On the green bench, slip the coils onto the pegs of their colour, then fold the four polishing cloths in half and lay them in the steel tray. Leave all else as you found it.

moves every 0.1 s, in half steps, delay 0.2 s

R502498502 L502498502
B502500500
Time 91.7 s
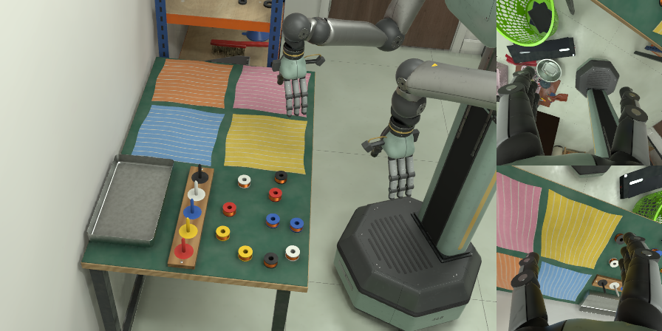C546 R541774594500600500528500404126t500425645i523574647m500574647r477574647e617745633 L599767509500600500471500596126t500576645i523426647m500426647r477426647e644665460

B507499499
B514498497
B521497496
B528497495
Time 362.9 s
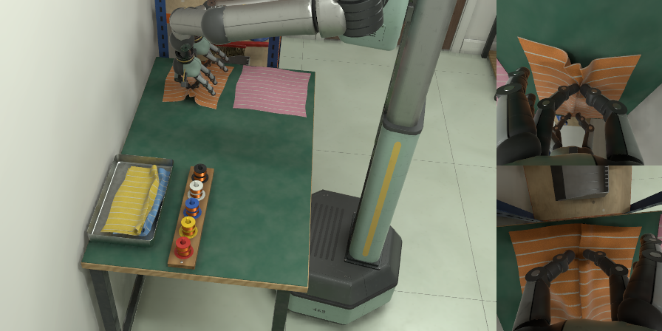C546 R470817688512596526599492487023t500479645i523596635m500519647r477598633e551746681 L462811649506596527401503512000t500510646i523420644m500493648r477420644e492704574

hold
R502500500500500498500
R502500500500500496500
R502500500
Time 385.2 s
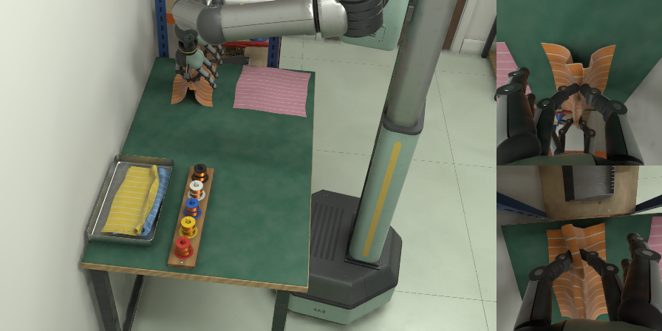C546 R469805688501596526599501490000t500487646i523578645m500504648r477578645e556749681 L463801648501597526401499511000t500510646i523420644m500493648r477420644e489699566

hold
hold
R502498498
hold
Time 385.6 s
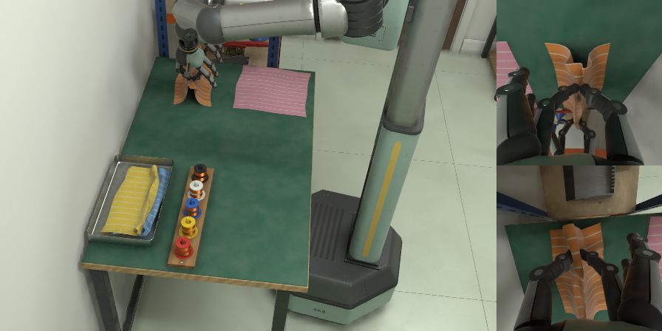C546 R469804688501597526599502490000t500487646i523578645m500504648r477578645e556749681 L464800647501597526401498511000t500510646i523420644m500493648r477420644e489699566

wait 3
R502486496500500504500 L502486496498500504500
R504474494498500506500 L502474494498500506500
R505466492496500506500e514510493 L499466492499500508500
R505462492497502508500e514510493 L501462490497500508500
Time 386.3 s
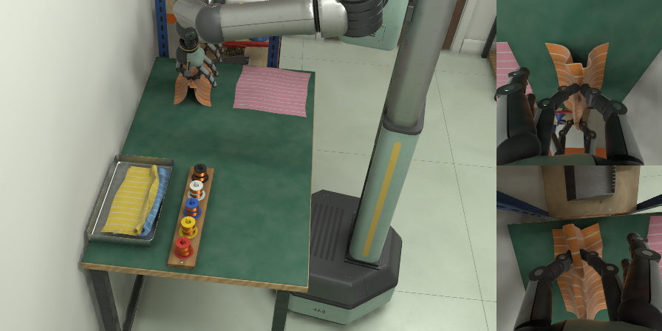C546 R468802687499597525599504490000t500487646i523578645m500504648r477578645e557750681 L463798647499597525401496511000t500510646i523420644m500493648r477420644e489698566

R505458488499502508500 L497458488497500508500
R503460484499500508500 L493460486497502508500
R501462478497504510500 L487462485497504508500
R498468476495508508500 L483468483495506508500
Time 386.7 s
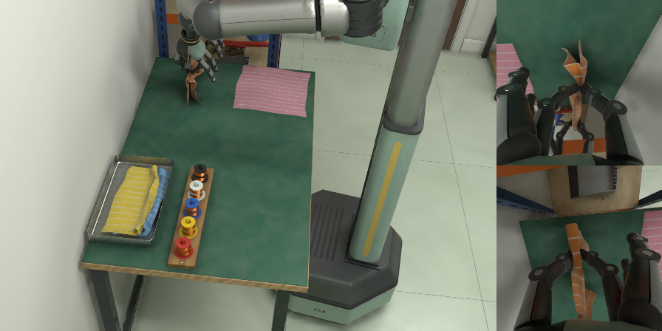C546 R469794685494597523599509489000t500487646i523578645m500504648r477578645e560752679 L463790645493597523401491511000t500510646i523420644m500493648r477420644e487693562

R498476476494512506500 L481474481495512508500
R496482476496516506500 L481482483495518508500
R496484472497518508500 L475486482494518506500
R496484468495520508500 L471486480494520506500
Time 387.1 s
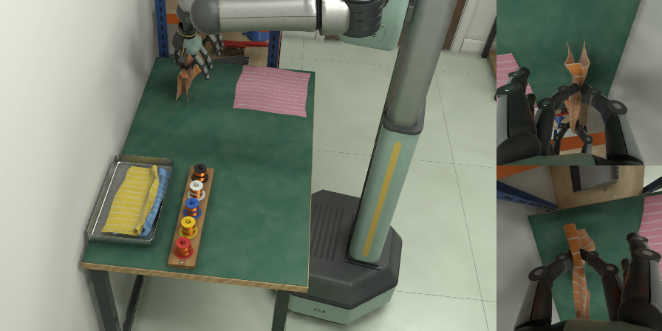C546 R468788679489597520597515480000t500487646i523578645m500504648r477578645e561753675 L458784641488597520403484521000t500510646i523420644m500493648r477420644e486687560

R496486464494520506500 L468486476495522508500
R494486462494522506500 L464486474495520508500
R492486462495522508500 L464486474495520508500
R494488462495520508500 L464486474495520508500e498476502
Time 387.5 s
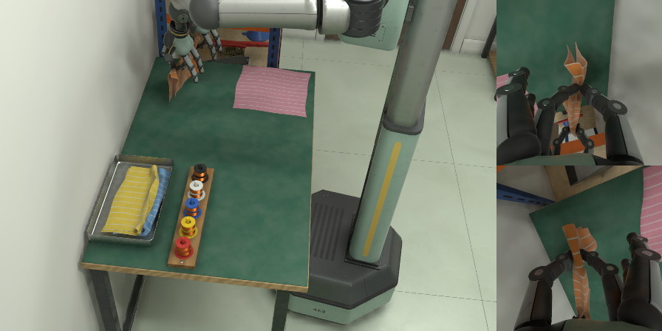C546 R467785672487597518592519466000t500487646i523578645m500504648r477578645e560753673 L451782636486597518408481534000t500510646i523420644m500493648r477420644e486684559

R494486462495520508500 L464488476494520506500e498480506
R494486462493520508500 L466486476494522506500
R494488464494520506500 L468488476495520508500
R496488468494518506500 L469488478495518508500
